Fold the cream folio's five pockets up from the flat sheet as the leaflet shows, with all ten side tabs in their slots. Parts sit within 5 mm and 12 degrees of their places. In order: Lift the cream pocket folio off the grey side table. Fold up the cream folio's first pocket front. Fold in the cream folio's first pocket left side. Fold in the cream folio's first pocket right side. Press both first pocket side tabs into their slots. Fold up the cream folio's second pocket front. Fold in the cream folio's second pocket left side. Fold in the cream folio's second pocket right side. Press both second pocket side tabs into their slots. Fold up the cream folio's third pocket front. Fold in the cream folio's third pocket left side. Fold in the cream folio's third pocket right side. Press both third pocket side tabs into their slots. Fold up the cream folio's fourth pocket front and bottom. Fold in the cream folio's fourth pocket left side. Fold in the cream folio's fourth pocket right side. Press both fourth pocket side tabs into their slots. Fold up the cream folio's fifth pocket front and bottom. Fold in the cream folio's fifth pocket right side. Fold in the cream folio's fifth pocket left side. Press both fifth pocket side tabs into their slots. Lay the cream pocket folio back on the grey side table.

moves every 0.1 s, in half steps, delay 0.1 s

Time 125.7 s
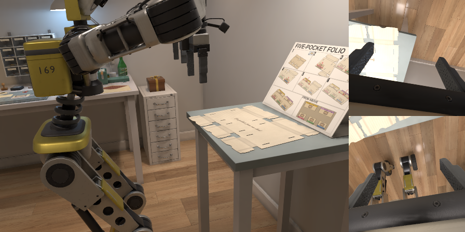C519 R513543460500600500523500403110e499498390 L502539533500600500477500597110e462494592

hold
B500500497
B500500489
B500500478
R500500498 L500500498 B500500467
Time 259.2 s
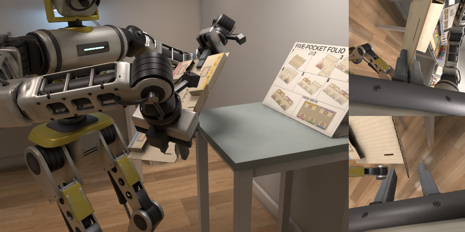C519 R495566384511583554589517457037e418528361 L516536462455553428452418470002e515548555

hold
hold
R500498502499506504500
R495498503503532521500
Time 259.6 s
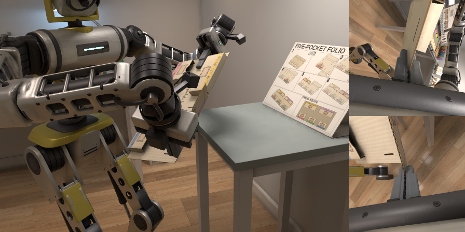C519 R495566383511583554588517457001e418528361 L516536462454553428452418470002e515548556

R491498507506560539500
R488496510509576550500e487486494
R490494511511580552500e489484494
R494492513511580552500e495482495
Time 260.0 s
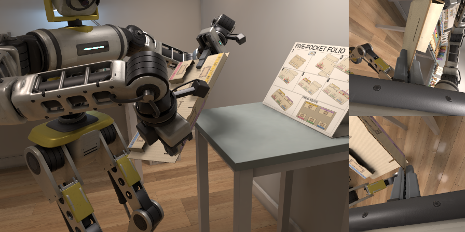C519 R493565385511583554554541426001e416527360 L516536462454553428452418470002e515547556

R496492512510578554500
R498490514511578552500
R500490514511580552500
R504492513511580552500
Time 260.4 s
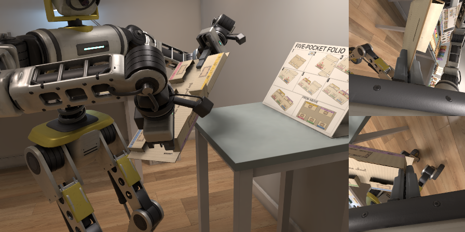C519 R493563388511583554488555417001e415524359 L516536462454553428452418470002e515547556

R506492511511580552500e506482501 L500500498
R509492509511580552500e510478501 Le501506496
R509494509509574548500
R507496505506546531500
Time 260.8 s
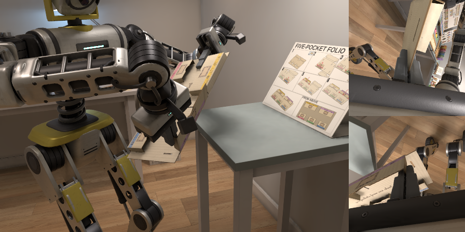C519 R494562390511583554427544447001e416520359 L516536462454553428452418470002e515547556

R504496503502518512500
hold
hold
R494504497497466479500
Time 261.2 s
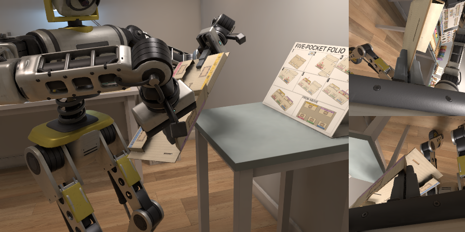C519 R495561390511584554416537459001e417519360 L516536462455553428452418470002e515548555

R491506495492434458500
R489508490491422448500
R493506491491428452529
R497504493494454471500
